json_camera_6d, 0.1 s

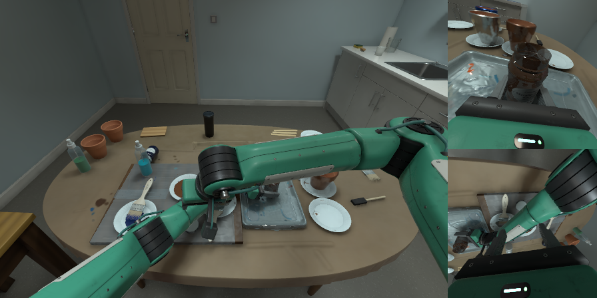R -61 144 523, -26 51 82, -95 -1 -30, 72. L 212 169 849, 94 19 28, 10 61 -78, 57. Camera 1447, 0 -79 -61
{"right": {"position": [-0.061, 0.144, 0.523], "rotation": [0.147, 0.859, -0.490, -0.955, -0.006, -0.297], "gripper": 0.072}, "left": {"position": [0.212, 0.169, 0.849], "rotation": [0.322, -0.765, -0.557, 0.104, 0.614, -0.782], "gripper": 0.057}}

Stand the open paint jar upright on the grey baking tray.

{"right": {"position": [-0.061, 0.144, 0.524], "rotation": [0.148, 0.859, -0.490, -0.955, -0.005, -0.296], "gripper": 0.072}, "left": {"position": [0.212, 0.171, 0.851], "rotation": [0.328, -0.760, -0.560, 0.106, 0.619, -0.778], "gripper": 0.047}}
